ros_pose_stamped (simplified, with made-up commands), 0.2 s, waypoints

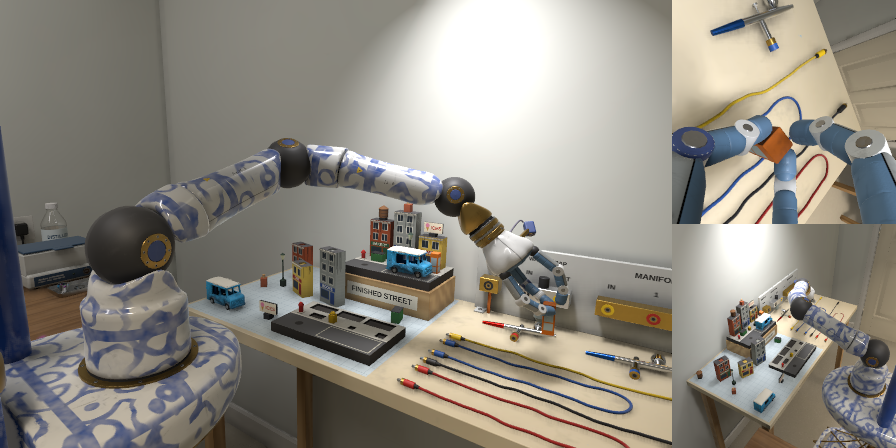R 578 -439 933, 16 -70 -70, -80 -50 32, 17, tips 0 -19 147, 12 7 145, -15 10 147. Base. Camera -205 -575 1206, 77 61 -19, 62 -78 1
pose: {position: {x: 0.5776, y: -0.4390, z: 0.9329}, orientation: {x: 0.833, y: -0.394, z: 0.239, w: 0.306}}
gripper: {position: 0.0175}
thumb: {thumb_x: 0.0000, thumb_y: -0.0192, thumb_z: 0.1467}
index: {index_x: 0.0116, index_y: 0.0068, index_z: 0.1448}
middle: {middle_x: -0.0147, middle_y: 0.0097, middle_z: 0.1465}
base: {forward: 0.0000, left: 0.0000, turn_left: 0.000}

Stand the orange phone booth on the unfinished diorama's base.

pose: {position: {x: 0.5592, y: -0.3904, z: 0.9484}, orientation: {x: 0.824, y: -0.407, z: 0.243, w: 0.310}}
gripper: {position: 0.0029}
thumb: {thumb_x: 0.0000, thumb_y: -0.0158, thumb_z: 0.1455}
index: {index_x: 0.0121, index_y: 0.0072, index_z: 0.1449}
middle: {middle_x: -0.0123, middle_y: 0.0052, middle_z: 0.1446}
base: {forward: 0.0000, left: 0.0002, turn_left: 0.000}
